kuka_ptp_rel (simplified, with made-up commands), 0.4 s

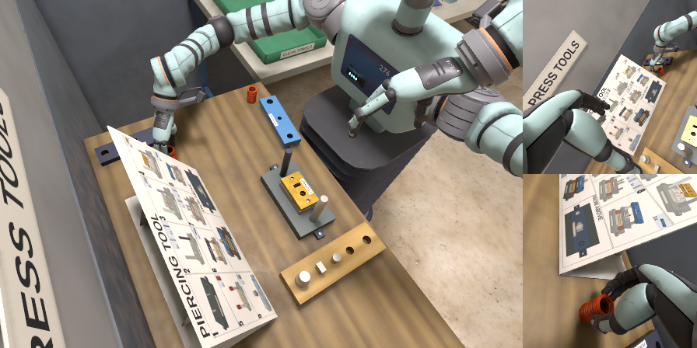R joints 58 48 -33 90 89 -82 23, 600 -176 49, 0 0 -100, 77 64 0, 29, tips 13 18 105, 20 59 105, 5 59 105. L joints 113 85 -45 109 149 -117 73, 399 211 421, 0 0 -100, -89 46 0, 81, tips 13 10 103, 18 -89 104, 3 -90 105. Torso joints 214. Base. Camera 732 335 741, -36 -39 -85, -82 57 9

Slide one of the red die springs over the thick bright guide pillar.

R: GRIP(9.9)
R: SET_thumb({thumb_x 0.5, thumb_y 8.9, thumb_z -1.6})
R: SET_index({index_x -0.2, index_y -4.3, index_z -1.1})
R: SET_middle({middle_x 0.0, middle_y -4.2, middle_z -1.0})
